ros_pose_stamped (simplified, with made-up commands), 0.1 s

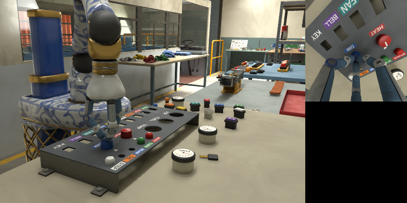R 454 -365 85, 0 -1 -100, 91 42 -1, 9, tips 0 -13 146, 10 6 145, -10 6 145. Base. Camera 847 -855 322, -46 85 -24, 88 48 1
pose: {position: {x: 0.4537, y: -0.3654, z: 0.0849}, orientation: {x: 0.539, y: 0.842, z: -0.004, w: 0.001}}
gripper: {position: 0.0087}
thumb: {thumb_x: 0.0000, thumb_y: -0.0131, thumb_z: 0.1458}
index: {index_x: 0.0103, index_y: 0.0061, index_z: 0.1452}
middle: {middle_x: -0.0103, middle_y: 0.0061, middle_z: 0.1455}
base: {forward: 0.0000, left: 0.0000, turn_left: 0.000}

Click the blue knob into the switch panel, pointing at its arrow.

pose: {position: {x: 0.4537, y: -0.3654, z: 0.0717}, orientation: {x: 0.539, y: 0.842, z: -0.004, w: 0.001}}
gripper: {position: 0.0060}
thumb: {thumb_x: 0.0000, thumb_y: -0.0131, thumb_z: 0.1468}
index: {index_x: 0.0113, index_y: 0.0060, index_z: 0.1462}
middle: {middle_x: -0.0113, middle_y: 0.0061, middle_z: 0.1465}
base: {forward: 0.0000, left: 0.0000, turn_left: -0.001}
